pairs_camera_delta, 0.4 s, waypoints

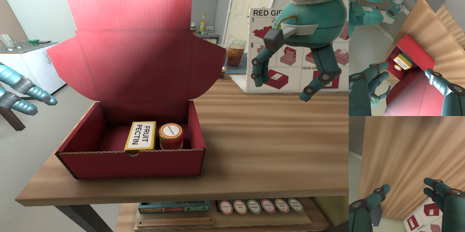R 230 -66 298, 22 69 69, -52 -52 68, 71, tips 0 -44 146, 12 43 147, -12 43 147. L -217 -28 226, 64 61 47, -52 -11 85, 76, tips 0 47 146, 12 -46 146, -12 -47 146. Base. Head -4 37. Camera 258, 0 -80 -60

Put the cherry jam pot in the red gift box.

R: position x=+3 y=-97 z=+131 rotation rx=+7.9 ry=-2.7 rz=-14.9 grip=+1 thumb thumb_x=+0 thumb_y=-1 thumb_z=+0 index index_x=+0 index_y=+0 index_z=+0 middle middle_x=+0 middle_y=+1 middle_z=+0 | L: position x=+0 y=+0 z=+0 grip=-1 thumb thumb_x=+0 thumb_y=+0 thumb_z=+0 index index_x=+0 index_y=+0 index_z=+0 middle middle_x=+0 middle_y=+0 middle_z=+0 | base forward=+0 left=+0 turn_left=+0.0
